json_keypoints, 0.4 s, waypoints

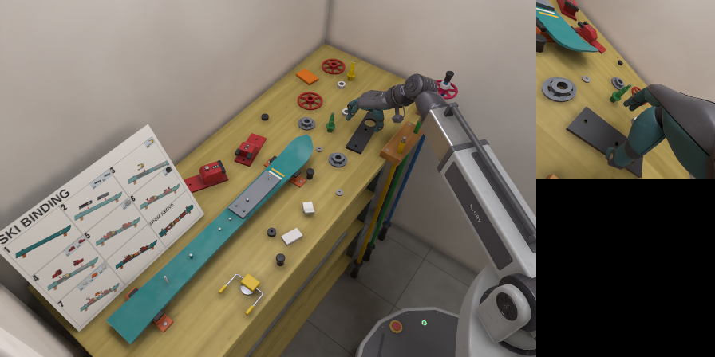R 512 -497 69, 8 -8 -99, 98 -17 9, 81, tips 15 -1 122, 24 95 122, 6 96 123, -9 32 78, -18 33 70. Base. Camera 456 515 1019, 21 -58 -79, -94 -35 0
{"arm": {"points": [501.9, -487.4, 187.9, 462.2, -488.5, 63.9, 561.3, -505.2, 73.4], "thumb": [14.9, -0.6, 121.9], "index": [23.9, 94.7, 121.7], "middle": [6.4, 96.0, 123.2], "ring": [-9.1, 31.6, 78.4], "little": [-18.4, 32.7, 69.9]}, "base": [0.0, 0.0, 0.000]}

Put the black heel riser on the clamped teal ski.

{"arm": {"points": [500.8, -514.9, 163.2, 450.7, -506.8, 43.2, 550.7, -523.7, 43.2], "thumb": [15.1, -1.4, 121.9], "index": [23.9, 95.0, 122.0], "middle": [6.4, 96.2, 123.1], "ring": [-9.2, 31.5, 78.1], "little": [-17.7, 32.7, 69.6]}, "base": [0.1, 0.2, 0.000]}
